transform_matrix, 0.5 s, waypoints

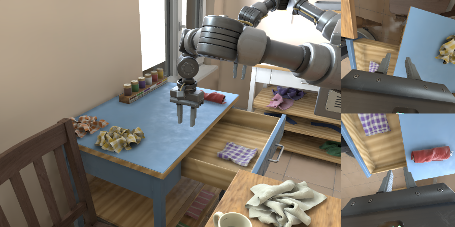R 501 -200 925, 1 0 -100, 100 0 1, 30. L 525 320 900, 0 0 -100, 100 0 0, 40. Base. Camera 93 1179 1385, 45 -78 -43, -87 -50 -1
right matrix: -0.003 1.000 0.009 0.501 1.000 0.003 0.004 -0.200 0.004 0.009 -1.000 0.925; gripper: 0.030
left matrix: 0.001 1.000 0.004 0.525 1.000 -0.001 -0.001 0.320 -0.001 0.004 -1.000 0.900; gripper: 0.040
base: 0.000 0.000 0.000

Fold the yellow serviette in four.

right matrix: -0.003 1.000 0.003 0.506 1.000 0.003 0.005 -0.200 0.005 0.003 -1.000 0.922
left matrix: 0.001 1.000 -0.003 0.530 1.000 -0.001 -0.001 0.320 -0.001 -0.003 -1.000 0.897
base: 0.121 0.000 -0.002
